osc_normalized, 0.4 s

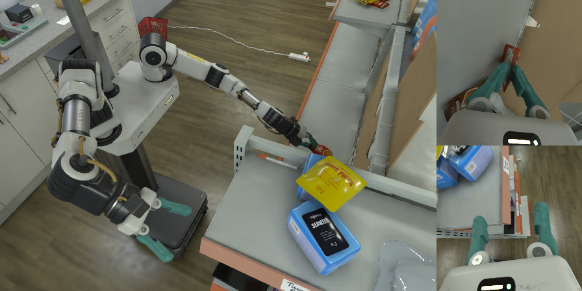R 567 -470 461, 80 11 -58, 13 -99 -1, 72. L 734 174 66, 84 10 -53, 53 7 85, 1. Camera 743 -625 961, -30 56 -77, 90 43 -4

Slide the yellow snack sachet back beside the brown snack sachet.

[0.002, 0.000, -0.001, 0.000, 0.000, 0.000, -1.00, -0.160, -0.002, -0.180, -0.013, 0.069, 0.004, 0.42]
